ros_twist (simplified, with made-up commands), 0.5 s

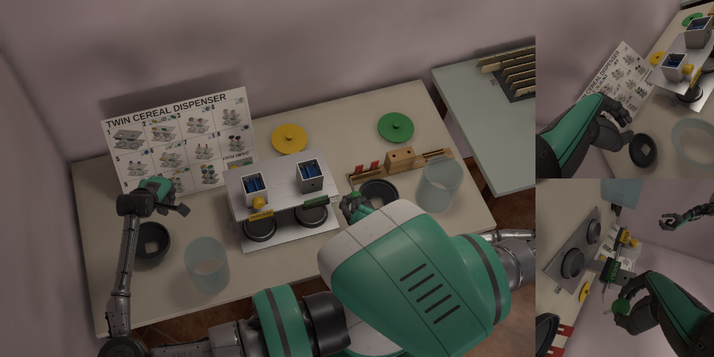R 406 -119 945, 92 -16 -35, 22 97 14, 25, tips 15 26 124, 24 66 126, 6 67 125, -10 43 56, -22 41 51. L 468 374 1066, 0 1 -100, -91 42 0, 11, tips 15 -34 124, 24 -60 126, 6 -60 125, -10 -40 66, -21 -39 59. Base. Camera -319 304 2464, 49 -12 -86, -27 -96 -2

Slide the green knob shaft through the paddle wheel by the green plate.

right_twist: {linear: {x: -0.068, y: 0.152, z: 0.008}, angular: {x: -0.05, y: -0.56, z: 0.32}}
right_gripper: {position: 0.011}
right_thumb: {thumb_x: 0.000, thumb_y: 0.000, thumb_z: 0.000}
right_index: {index_x: 0.000, index_y: 0.000, index_z: 0.000}
right_middle: {middle_x: 0.000, middle_y: 0.000, middle_z: 0.000}
right_ring: {ring_x: 0.000, ring_y: 0.000, ring_z: 0.000}
right_little: {little_x: 0.000, little_y: 0.000, little_z: 0.000}
left_twist: {linear: {x: 0.000, y: 0.000, z: 0.000}, angular: {x: 0.00, y: 0.00, z: 0.00}}
left_gripper: {position: 0.012}
left_thumb: {thumb_x: 0.000, thumb_y: 0.000, thumb_z: 0.000}
left_index: {index_x: 0.000, index_y: 0.000, index_z: 0.000}
left_middle: {middle_x: 0.000, middle_y: 0.000, middle_z: 0.000}
left_ring: {ring_x: 0.000, ring_y: 0.000, ring_z: 0.000}
left_little: {little_x: 0.000, little_y: 0.000, little_z: 0.000}
cmd_vel: {linear: {x: 0.000, y: 0.000}, angular: {z: 0.000}}
